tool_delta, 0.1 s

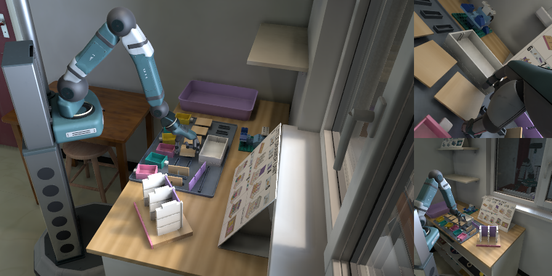R -45 897 1211, 0 100 0, 100 0 -6, 47, tips 15 4 125, 15 89 125, 6 43 75. Base. Camera 948, 3 56 83, 100 -5 0

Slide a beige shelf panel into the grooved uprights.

R502500513500500501501t500500500i500501500m500500501 B500500500
